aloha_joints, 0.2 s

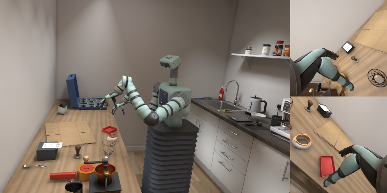R joints 17 -6 5 136 50 -144 52, 400 -211 174, 0 0 -100, 100 0 0, 81, tips 13 -10 103, 18 89 104, 3 90 105. L joints 61 42 -17 104 97 -138 91, 538 213 351, 0 0 -100, -100 0 0, 81, tips 13 10 103, 18 -89 104, 3 -90 105. Torso joints 312. Base. Camera 696 1521 733, -28 -94 -21, -96 27 9
[1.071, 0.737, -0.300, 1.809, 1.688, -2.409, 1.596, 1.00, 0.013, 0.010, 0.103, 0.018, -0.089, 0.104, 0.003, -0.090, 0.105, 0.296, -0.111, 0.082, 2.369, 0.868, -2.506, 0.899, 1.00, 0.013, -0.010, 0.103, 0.018, 0.089, 0.104, 0.003, 0.090, 0.105, 0.312, 0.000, 0.000, 0.000]

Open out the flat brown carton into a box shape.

[1.071, 0.739, -0.300, 1.810, 1.690, -2.409, 1.597, 1.00, 0.013, 0.010, 0.103, 0.018, -0.089, 0.104, 0.003, -0.090, 0.105, 0.296, -0.111, 0.081, 2.370, 0.868, -2.507, 0.899, 1.00, 0.013, -0.010, 0.103, 0.018, 0.089, 0.104, 0.003, 0.090, 0.105, 0.312, 0.023, -0.059, 0.008]
